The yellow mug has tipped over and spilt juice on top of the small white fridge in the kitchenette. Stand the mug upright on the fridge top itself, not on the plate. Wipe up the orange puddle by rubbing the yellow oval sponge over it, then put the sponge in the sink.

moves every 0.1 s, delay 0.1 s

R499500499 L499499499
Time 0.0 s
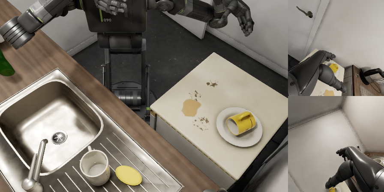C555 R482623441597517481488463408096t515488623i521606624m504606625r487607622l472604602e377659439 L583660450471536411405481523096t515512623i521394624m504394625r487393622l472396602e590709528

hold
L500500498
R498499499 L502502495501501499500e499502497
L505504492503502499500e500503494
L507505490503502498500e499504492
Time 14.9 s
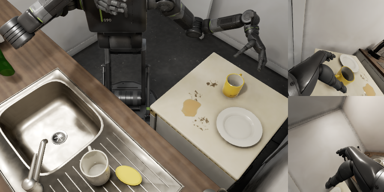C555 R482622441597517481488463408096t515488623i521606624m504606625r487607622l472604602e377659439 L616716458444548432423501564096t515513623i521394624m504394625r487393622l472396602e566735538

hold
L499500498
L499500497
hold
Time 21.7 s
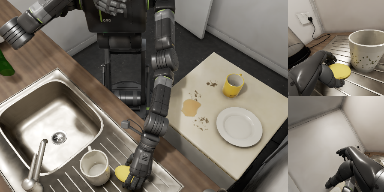C555 R481623441597517481488464408096t515488623i521606624m504606625r487607622l472604602e377659439 L481728329456589490504513599061t516493625i521416625m504419625r487418622l473418611e518692435

Lt499496500i500504500r500503500l499496498
Lt499496500l499494498
Lt499498500i500501500m500501500r500504500l499492498
Lt499490499i500504499m500503499r500507500
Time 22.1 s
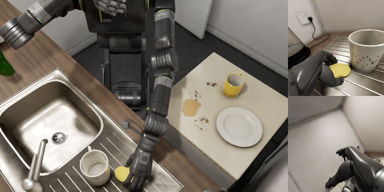C555 R481623441597517481488464408096t515488623i521606624m504606625r487607622l472604602e377659439 L481728329456589490504513599053t516489625i521421625m504420626r487420622l473415610e518692435

Lt500483498i500507499m500505499
Lt500481497i500509499m500506499
L501496503t500486498m500506499r500506499
L501490505t499493499m500505500r500507499
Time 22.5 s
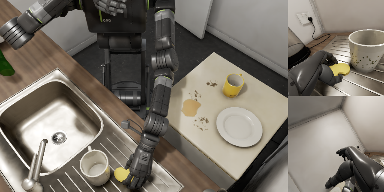C555 R481623441597517481488464408096t515488623i521606624m504606625r487607622l472604602e377659439 L481728329456589489504513599037t517478623i521427625m504424625r487424622l472410609e518692435

L501483507t499497500m500505500r500507499
L501477508t498500500i500501500r501506500
L502477509r501505500
L501480508t498500500r500505500
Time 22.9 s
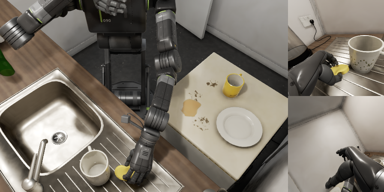C555 R481623441597517481488464408096t515488623i521606624m504606625r487607622l472604602e377659439 L481721331456589489503514599033t517478624i521430624m504428625r487429622l472410609e521695436

L500486505t499500500
Lt499500500
Lt499500500
L500499502i500499501
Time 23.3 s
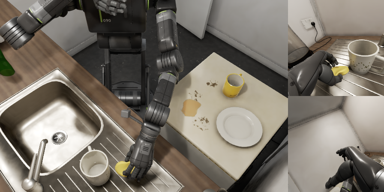C555 R481623441597517481488464408096t515488623i521606624m504606625r487607622l472604602e377659439 L482717333456589489504513599035t516480624i521430625m504429625r487432622l472410609e523696436

hold
Lt499499500
hold
L503499503
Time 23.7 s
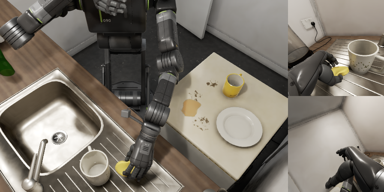C555 R481623441597517481488464408096t515488623i521606624m504606625r487607622l472604602e377659439 L482717333456589490504513599037t516481624i521429625m504429625r487432622l472410609e523696436

L507499507
L514499515
L522501525
R501499502 L530501533
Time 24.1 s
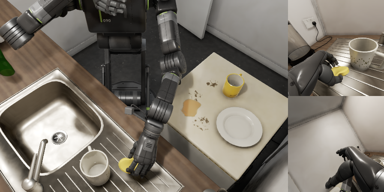C555 R481623440597517481488464408096t515488623i521606624m504606625r487607622l472604602e377659439 L486717337456589489503514599038t516482624i521429625m504429625r487432622l472410609e527700438

L535502539e541529524
L537502542
L538502543
L538502542
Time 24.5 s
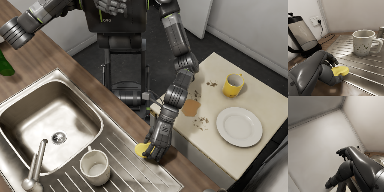C555 R482623441597517481488463408096t515488623i521606624m504606625r487607622l472604602e377659439 L502719355456589489503514599038t516482624i521429625m504429625r487432622l472410609e548715451

L538502541
L538503541
L537505541
L536510540
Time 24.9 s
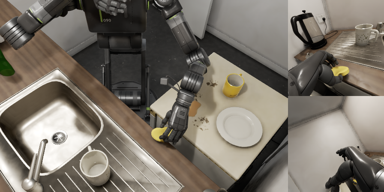C555 R482623441597517481488464408096t515488623i521606624m504606625r487607622l472604602e377659439 L516720370456589489503514599038t516482624i521429625m504429625r487432622l472410609e559720462

L535515539
L533521537
L532525536
L531528535
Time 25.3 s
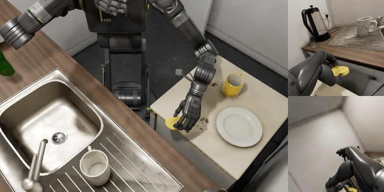C555 R482623441597517481488464408096t515488623i521606624m504606625r487607622l472604602e377659439 L531728386456589489503514599038t516482624i521429625m504429625r487432622l472410609e572724480

L530528534
L525527529
L520526523
L512522515
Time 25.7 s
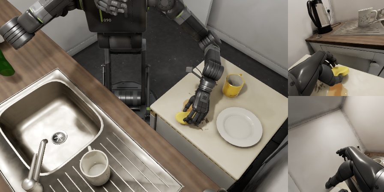C555 R482623441597517481488463408096t515488623i521606624m504606625r487607622l472604602e377659439 L543740399456589489503514599038t516482624i521429625m504429625r487432622l472410609e579725500

L506518508
L502514503501501500500
L500510501
L499507501r501502499
